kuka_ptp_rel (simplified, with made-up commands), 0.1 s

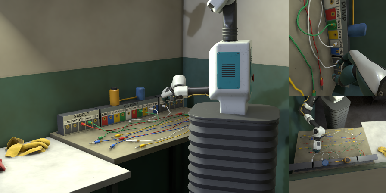R joints -9 54 102 2 -65 19, 405 -597 909, -11 -66 -75, 98 -17 0, 12, tips 15 28 124, 15 66 126, 6 43 74, -10 40 66, -22 39 59. Torso joints 359. Base. Camera -174 1760 1442, 30 -93 -20, -95 -30 -1

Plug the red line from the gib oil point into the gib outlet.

PTP_REL {A1 1.14, A2 -1.23, A3 -1.51, A4 -1.55, A5 -2.26, A6 1.29}
